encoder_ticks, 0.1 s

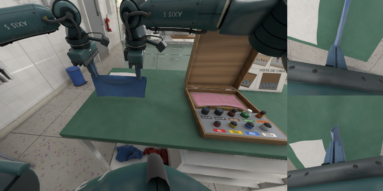R joints 122 -1 -103 70 -64 86 -24, 480 65 981, 16 0 -99, -99 -2 -16, 2. L joints 123 51 -104 98 -75 93 136, 478 262 981, 16 1 -99, -99 -1 -16, 2. Torso joints 245. Base. Head 6 40. Camera 114 9 1182, 76 7 -64, 10 -100 0
3431,2038,876,2848,1315,3027,1780,2,3447,2634,869,3168,1190,3111,3594,2,245,0,0,2048,2112,2504

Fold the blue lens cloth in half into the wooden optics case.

3431,2040,876,2850,1315,3026,1781,0,3448,2633,869,3169,1190,3112,3596,0,245,2,-29,2048,2113,2504
